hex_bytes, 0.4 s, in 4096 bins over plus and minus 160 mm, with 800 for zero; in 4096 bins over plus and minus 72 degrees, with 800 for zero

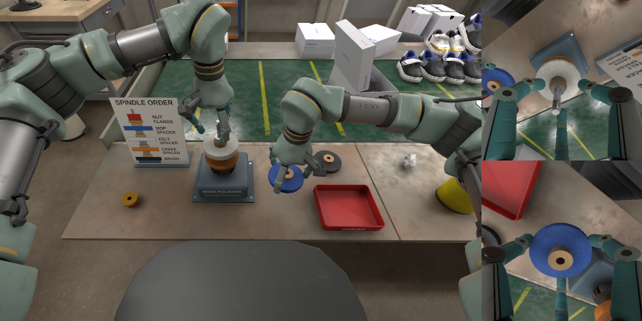R 125 476 343, 0 100 0, -100 0 -1, 92, tips 0 -57 147, 47 26 146, -45 25 146. L -64 364 407, 0 100 0, -100 0 0, 60, tips 0 37 146, 33 -19 147, -33 -19 146. Base. Head 0 50. Camera 1384, 0 77 64, 100 0 0

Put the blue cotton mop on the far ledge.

835792B748008008007588008008008008008008008008008017D28EB80080080094F800800800800800800800800800800800800800800
